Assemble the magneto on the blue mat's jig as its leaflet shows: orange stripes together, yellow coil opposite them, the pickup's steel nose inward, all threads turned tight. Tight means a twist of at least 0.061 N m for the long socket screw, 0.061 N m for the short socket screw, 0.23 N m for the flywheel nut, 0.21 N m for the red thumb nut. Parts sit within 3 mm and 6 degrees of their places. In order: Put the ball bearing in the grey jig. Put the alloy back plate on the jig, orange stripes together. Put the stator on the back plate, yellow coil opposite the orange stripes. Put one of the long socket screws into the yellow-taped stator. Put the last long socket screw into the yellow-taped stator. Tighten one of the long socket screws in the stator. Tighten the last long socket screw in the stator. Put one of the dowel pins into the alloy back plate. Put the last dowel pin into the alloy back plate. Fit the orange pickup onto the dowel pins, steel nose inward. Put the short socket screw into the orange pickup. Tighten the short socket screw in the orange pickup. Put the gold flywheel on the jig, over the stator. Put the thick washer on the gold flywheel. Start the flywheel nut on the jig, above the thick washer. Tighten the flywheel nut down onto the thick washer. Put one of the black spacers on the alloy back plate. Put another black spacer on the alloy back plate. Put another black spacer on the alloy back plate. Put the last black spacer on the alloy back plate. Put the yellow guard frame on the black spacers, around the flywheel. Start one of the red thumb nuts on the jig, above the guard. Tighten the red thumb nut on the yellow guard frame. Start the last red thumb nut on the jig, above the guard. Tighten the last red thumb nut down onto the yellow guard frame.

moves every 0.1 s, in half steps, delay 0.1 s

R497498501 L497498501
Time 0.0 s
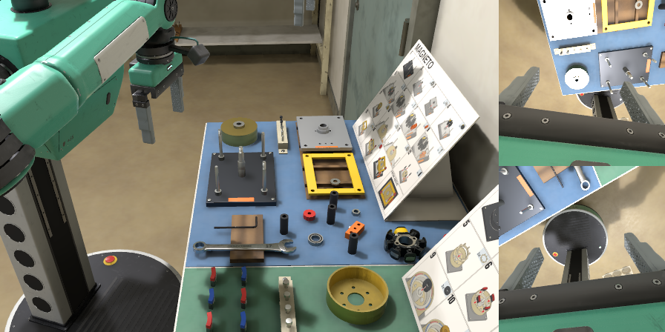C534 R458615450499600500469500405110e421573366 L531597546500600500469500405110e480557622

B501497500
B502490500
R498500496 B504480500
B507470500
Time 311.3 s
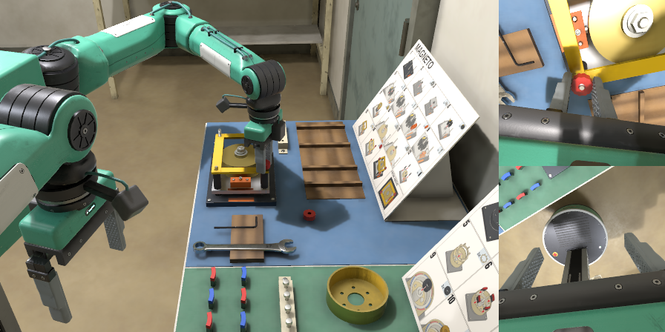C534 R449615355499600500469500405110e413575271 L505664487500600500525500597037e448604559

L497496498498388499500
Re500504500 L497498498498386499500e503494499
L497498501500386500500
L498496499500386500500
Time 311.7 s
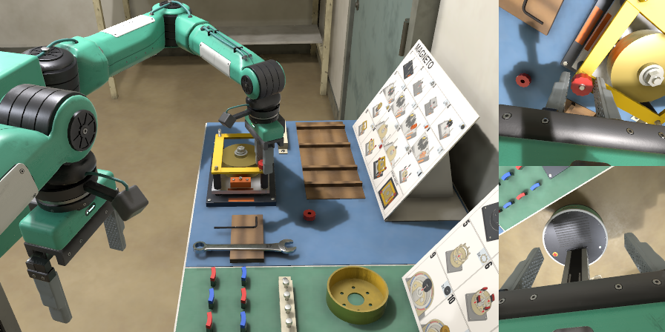C534 R449615355499600500469500405110e413575271 L505664486500600500443500582033e448603559

L498498499500386500500
L498498499500386500500
L497498498500386500500
L497498498500386500500
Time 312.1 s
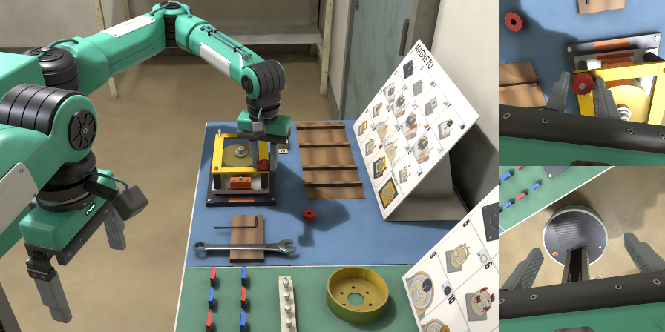C534 R449615355499600500469500405110e413575271 L505664486500600500400500509033e448604559

L497498501500386500500
L497498501500386500500
L498498499500386500500e504496501
L498498499499386502500
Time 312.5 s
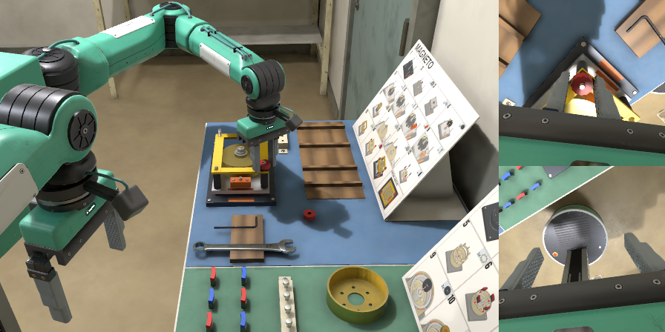C534 R449615355499600500469500405110e413575271 L505664487500600500429500429033e448604559

L498496499498386499500
L497498498500386500500
L497498498500386500500
L498498499500386500500
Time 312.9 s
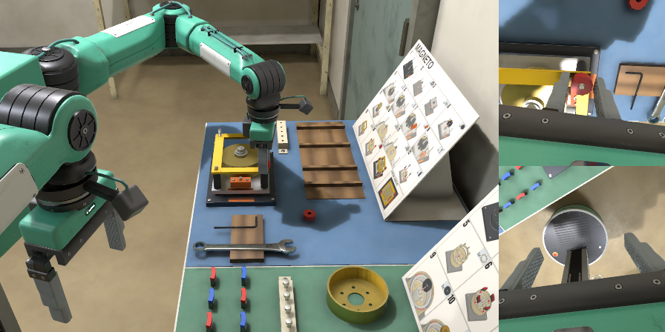C534 R449615355499600500469500405110e413575271 L505664486500600500498500400033e448604559

L497498501500386500500
Re500502500 L497498501500386500500e503494499
L498496499498386499500
L498496499498386499500
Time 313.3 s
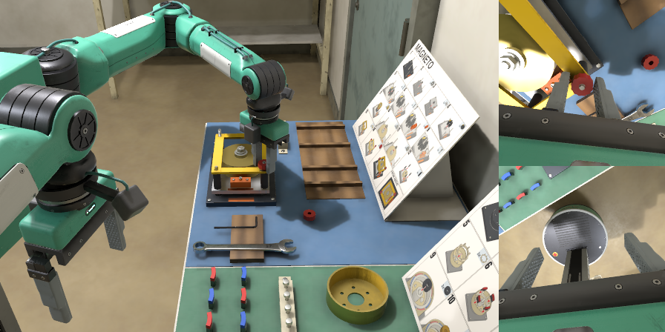C534 R449615355499600500469500405110e413575271 L505664487500600500575500434033e448604559

L497498498500386500500
L498498499500402500467
L498498499500484500500
L498498499500570500500
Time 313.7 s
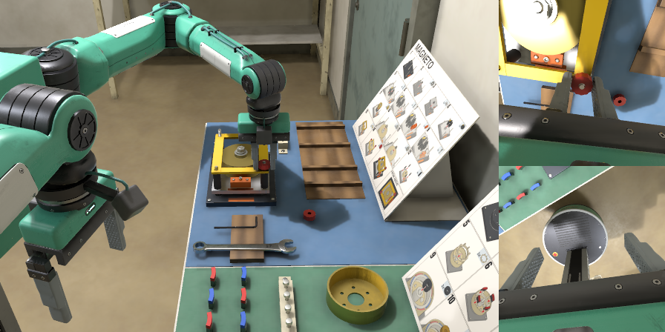C534 R449615355499600500469500405110e413575271 L505664486500600500600500501027e448604559

L498498499500608500500
L498498499501614498500
L498498499501614498500
Re500500500 L498498499500614500500e504494498
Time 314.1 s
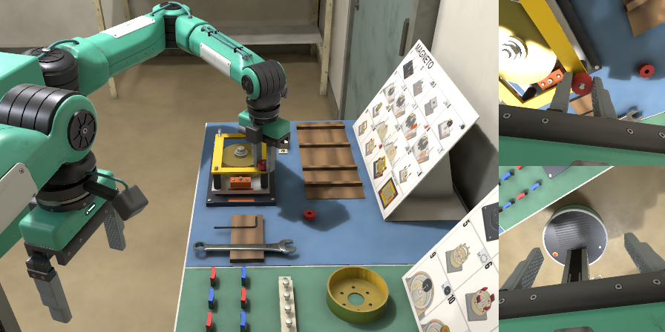C534 R449615355499600500469500405110e413575271 L505664486500600500571500429026e448604559

L498498499500614500500
L498498499500614500500
L498498499500614500500
L498496499500614500500
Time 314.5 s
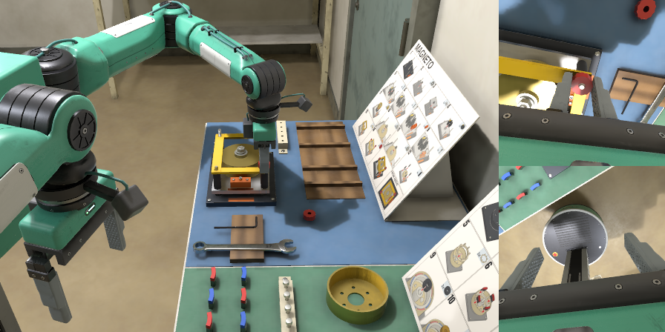C534 R449615355499600500469500405110e413575271 L505664486500600500491500400026e448604559

L498496499500614500500
L498496499500614500500
L498496499500614500500
L498496499500614500500
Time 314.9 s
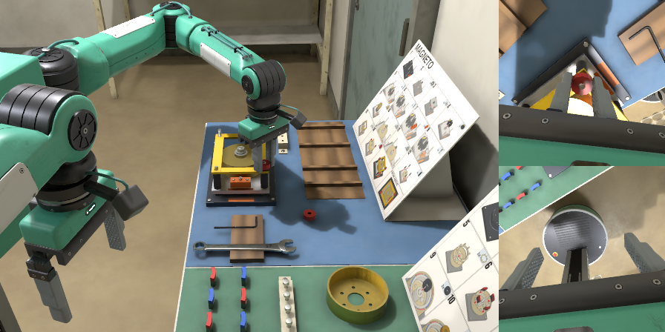C534 R449615355499600500469500405110e413575271 L505664487500600500418500443026e448604559

L498496499500614500500e503496499
Re504508501 L498496499500614500500
L498496499500614500500
L498496499500614500500e503498499
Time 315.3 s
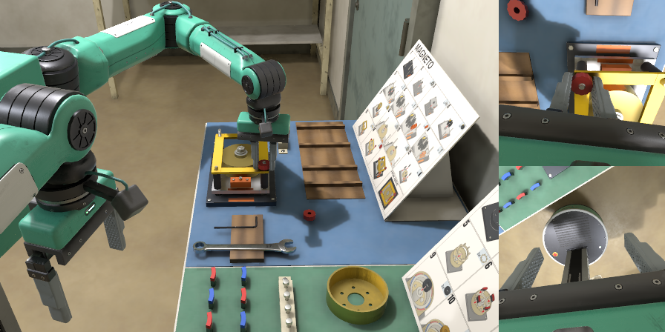C534 R449615355499600500469500405110e413575271 L505664487500600500403500526026e448604559

L498496499500614500500
L498496499500614500500
L498496499500616500500
L497496498498610499500
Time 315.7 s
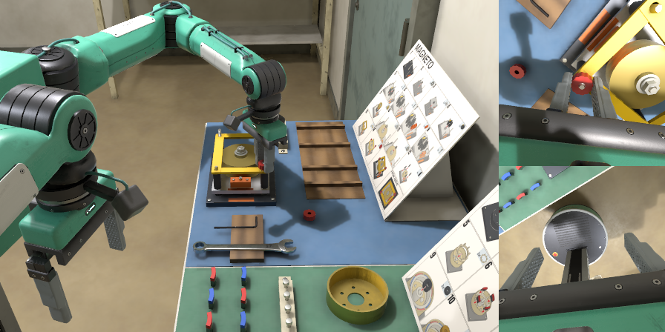C534 R449615355499600500469500405110e413575271 L505664487500600500467500594026e448604559

L497498498500460500500
hold
L498498499
hold
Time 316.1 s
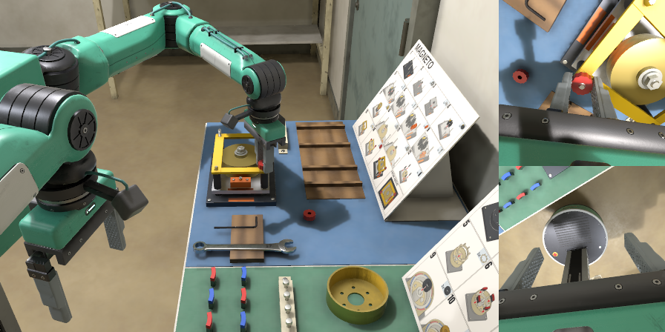C534 R449615355499600500469500405110e413575271 L505664487500600500452500588026e448604559

hold
L498498499500514500500
L497496498500530500500
L497496498501538498500
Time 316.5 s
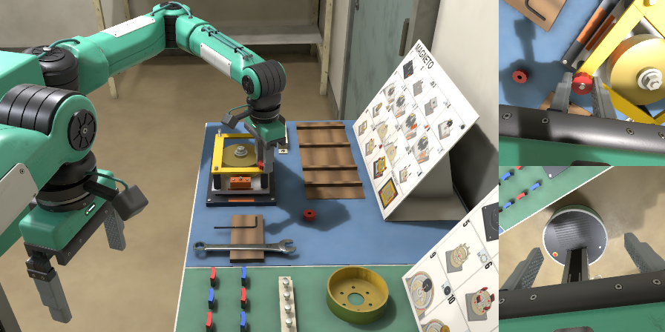C534 R449615355499600500469500405110e413575271 L505664487500600500461500592026e448604559

L497496498501538498500
L497496498500530500500
L497496498500524500500
L497496498500518500500
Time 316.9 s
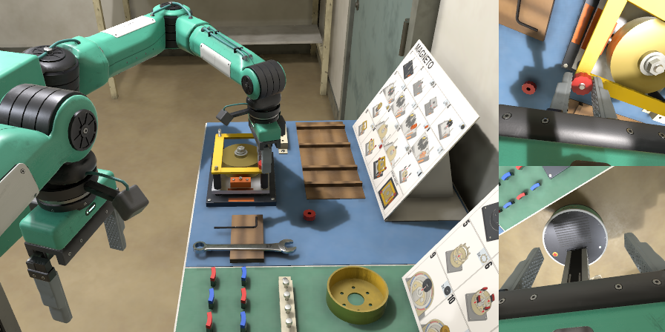C534 R449615355499600500469500405110e413575271 L505664487500600500479500598026e448604559

L498496499500514500500
hold
hold
hold
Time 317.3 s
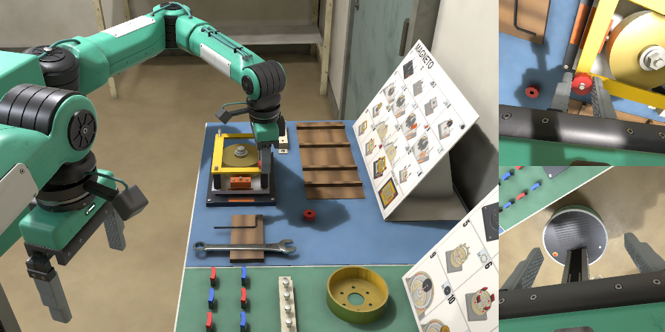C534 R449615355499600500469500405110e413575271 L505664487500600500486500599026e448604559

hold
L498496499500504500512
hold
hold
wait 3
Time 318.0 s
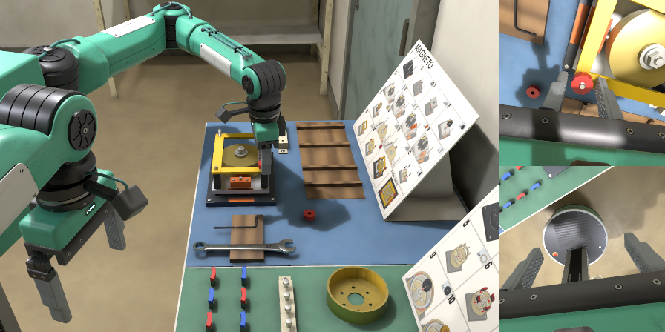C534 R449615355499600500469500405110e413575271 L505664486500600500487500599038e448604559

L497492498
L497478498
L501468496500494500500
L508464491500482500500
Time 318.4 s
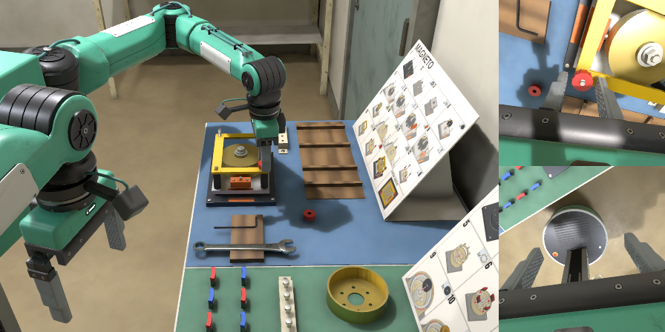C534 R449615355499600500469500405110e413575271 L505661486500600500487500599038e448604559

L522470481500458500500
L539478466500430500500e552496470
L553486456500410500500e562500457
L559492451501402498500e567504451
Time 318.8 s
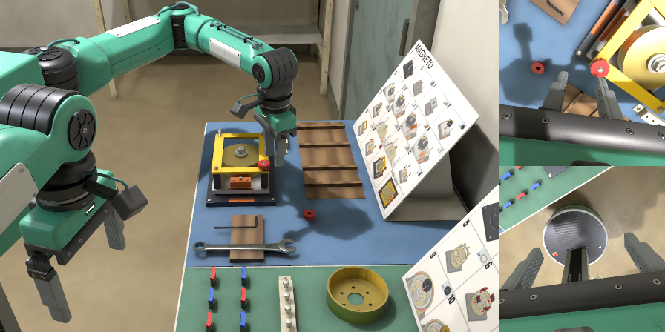C534 R449615355499600500469500405110e413575271 L514655480499600500441500581038e458604553

L557506451500398500503
L558518452500398500500
L551536457500410500500
L537556467501432498500
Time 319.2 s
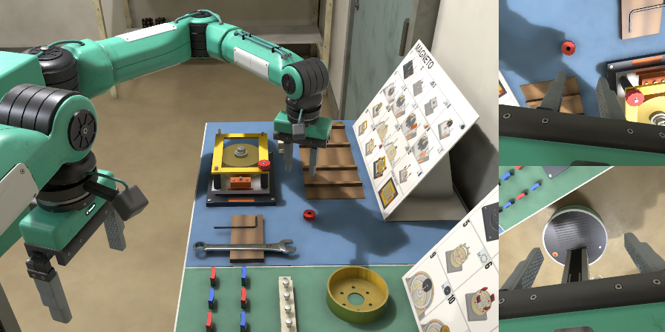C534 R449615355499600500469500405110e414575271 L526659471499600500404499527041e468606545

L523560480499458497500
L508546491498480499500
L499526497
hold
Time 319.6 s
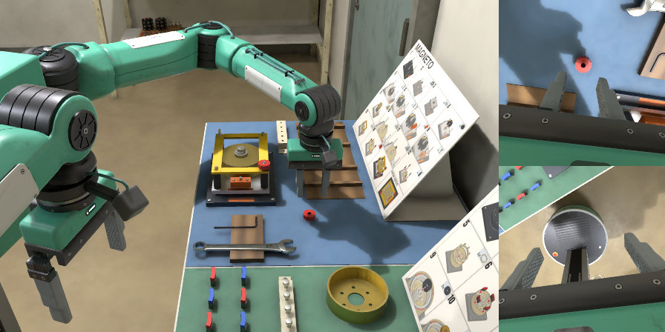C534 R449615355499600500469500405110e413575271 L531670467499600500400499499041e473610540

L497500501
hold
hold
L496508499
L494520498
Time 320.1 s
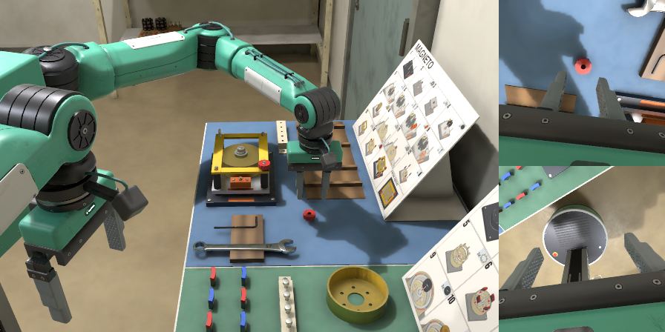C534 R449615355499600500469500405110e413575271 L531671467499600500400499499041e473611540

L495536497
L497548498e504510493
L496546499
L498536499
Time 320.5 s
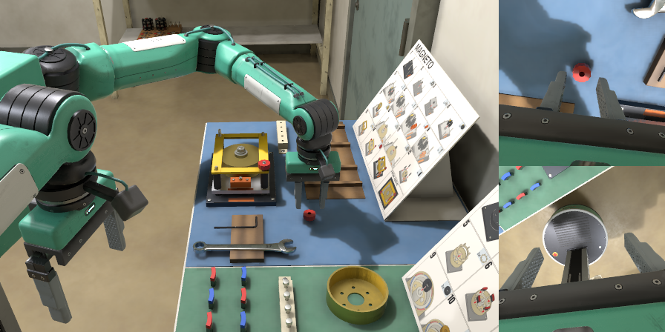C534 R449615355499600500469500405110e413575271 L530679467499600500400499499041e473613539

L498528499
L498520499
L497510498
hold
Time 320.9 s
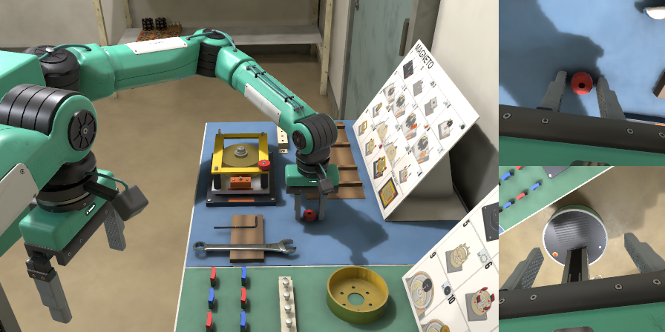C534 R449615355499600500469500405110e413575271 L530686467499600500400499499041e473615538

hold
L498498499500500500460
hold
hold
